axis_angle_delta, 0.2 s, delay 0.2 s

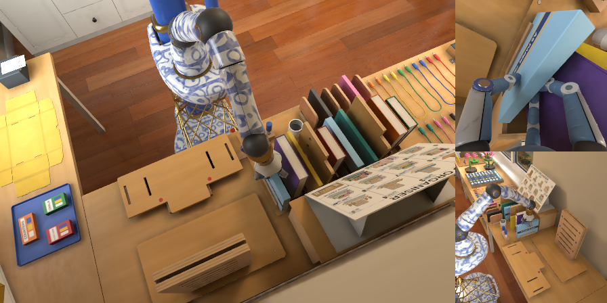R 609 94 133, 6 24 -97, -3 97 24, 20, tips 0 -27 145, 8 11 141, -8 11 141. Base. Camera 929 -125 1129, -42 9 -90, 39 92 -9

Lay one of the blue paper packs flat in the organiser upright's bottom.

position: -0.2 0.1 0.7; rotation: -0.99 0.00 -0.12 2.1; gripper: 0.5; thumb: 0.0 2.3 -1.0; index: -1.1 -1.3 -0.9; middle: 1.2 -1.4 -0.9
base: 0.0 0.0 0.0
